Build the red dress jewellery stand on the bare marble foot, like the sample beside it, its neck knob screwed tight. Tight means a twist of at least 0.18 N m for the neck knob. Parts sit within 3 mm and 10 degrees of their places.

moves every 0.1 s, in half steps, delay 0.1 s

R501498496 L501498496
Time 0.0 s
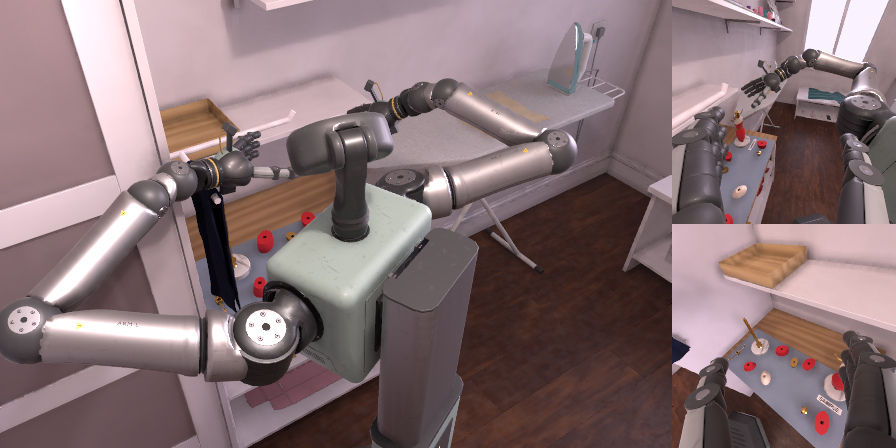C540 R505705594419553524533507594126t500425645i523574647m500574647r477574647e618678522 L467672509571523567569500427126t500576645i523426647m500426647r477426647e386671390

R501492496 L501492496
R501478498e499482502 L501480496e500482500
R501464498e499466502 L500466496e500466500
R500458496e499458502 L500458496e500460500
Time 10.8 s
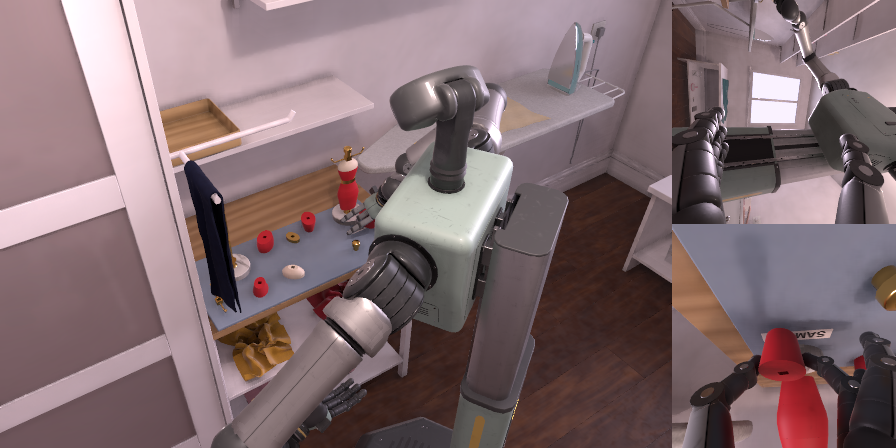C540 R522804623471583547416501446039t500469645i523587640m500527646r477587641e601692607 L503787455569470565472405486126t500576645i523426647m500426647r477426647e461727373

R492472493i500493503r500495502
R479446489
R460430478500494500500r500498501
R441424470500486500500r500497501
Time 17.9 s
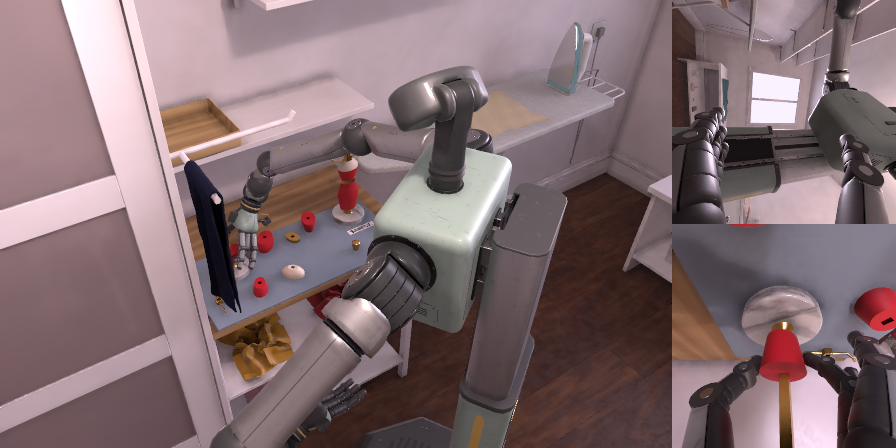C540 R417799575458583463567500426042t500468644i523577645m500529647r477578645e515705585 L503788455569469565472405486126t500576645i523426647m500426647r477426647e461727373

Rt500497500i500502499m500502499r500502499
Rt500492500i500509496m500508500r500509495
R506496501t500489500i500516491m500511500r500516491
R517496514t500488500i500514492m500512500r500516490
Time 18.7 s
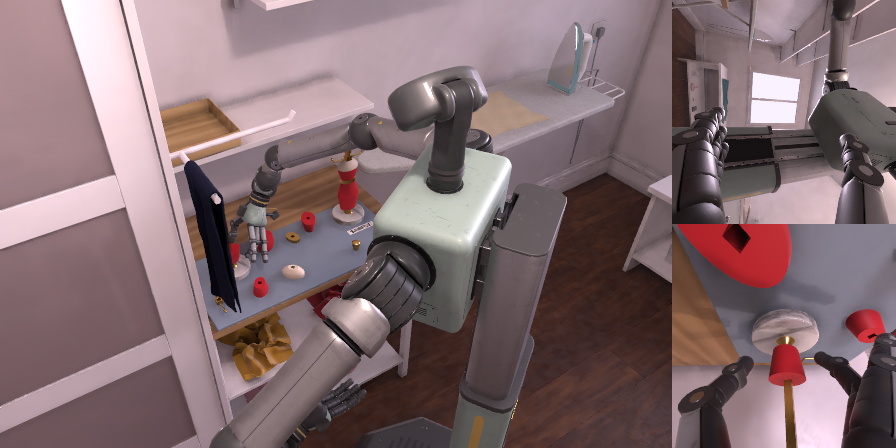C540 R424798583459584463567500426070t500455645i523599633m500543646r477597633e520704590 L503788455569469565472405486126t500576645i523426647m500426647r477426647e461726373

R562498549507484490500r500504497
R553500533513478489500i500503497
R541504520518476487500
R537506516521474486500
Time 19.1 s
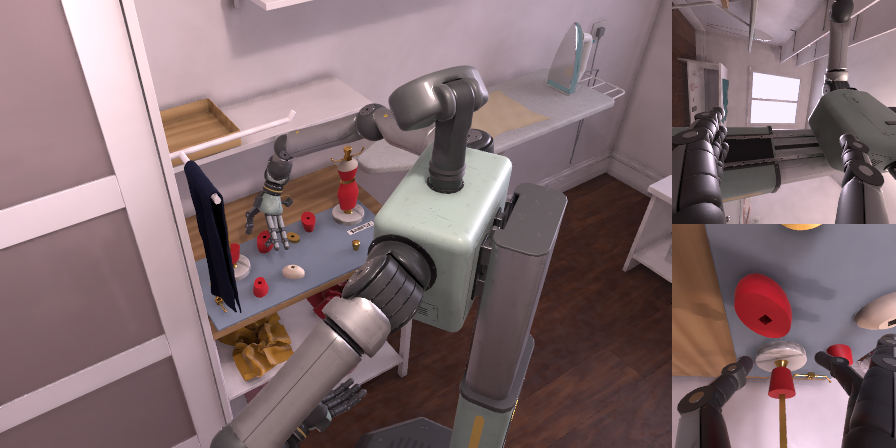C540 R437798593470589465576500435070t500455645i523601631m500543646r477603629e524699594 L503787455569469565472405486126t500576645i523426647m500426647r477426647e461726373

R534506516518474487500i500503497
R524506522515480490500
R514508525510488494500
R507504517505494496500
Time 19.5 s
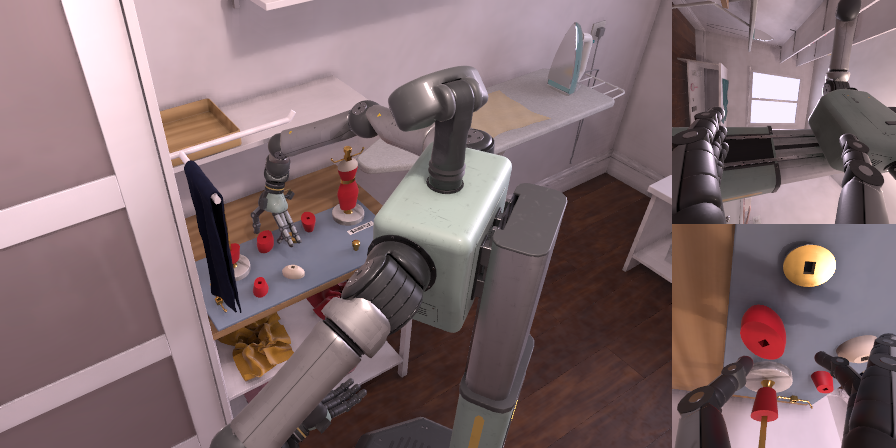C540 R443800598483595472586501449070t500455645i523600632m500543646r477603629e519696592 L503788455569469565472405486126t500576645i523426647m500426647r477426647e461726373

hold
hold
R503498499
R500500500
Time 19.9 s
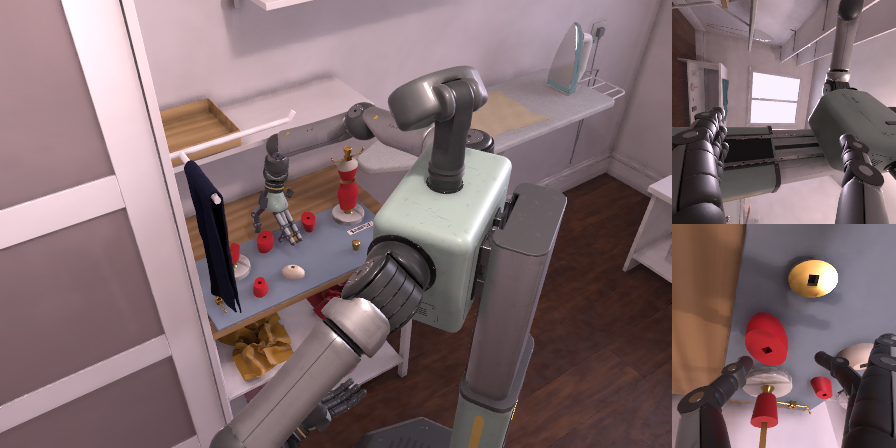C540 R443800599485595473587500450070t500455645i523600632m500543646r477603629e517696590 L503788455569469565472405486126t500576645i523426647m500426647r477426647e461726373

R494510503
R488520509
R485526510
R501500503
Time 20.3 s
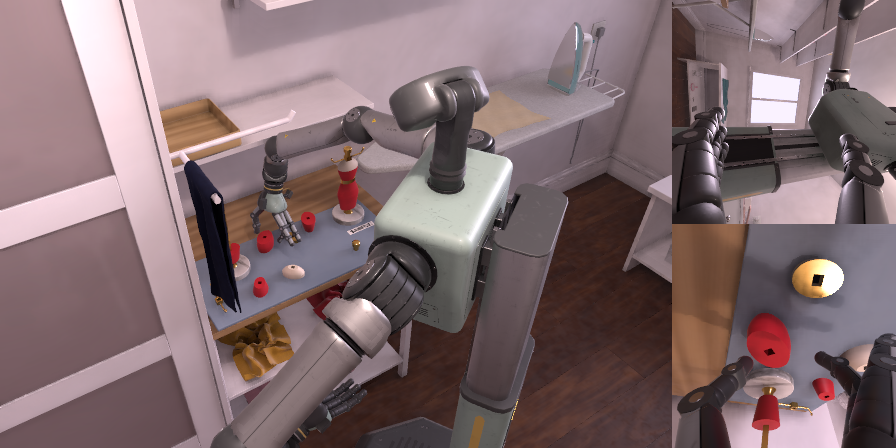C540 R442801600485595473587500450070t500455645i523600632m500543646r477603629e515697588 L503787455569469565472405486126t500576645i523426647m500426647r477426647e461726373

hold
hold
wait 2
R491502491504500497500t500499500m500501500
R479506484509500496500
